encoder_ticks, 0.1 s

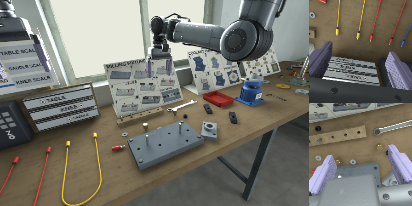R joints -1 -8 -8 104 -23 -101 30, 419 -114 218, 5 7 -100, -1 -100 -7, 94. L joints 61 78 -75 133 -84 -14 143, 304 350 341, 0 0 -100, 0 100 0, 94. Torso joints 682. Base. Camera -207 185 414, 82 -34 -46, -42 -90 -7
2032,1960,1960,3232,1791,894,2392,94,2742,2937,1191,3557,1096,1894,3675,94,682,0,0,2048

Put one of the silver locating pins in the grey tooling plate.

1977,1959,2084,3251,1646,942,2412,94,2741,2936,1191,3556,1096,1893,3675,94,682,0,0,2048
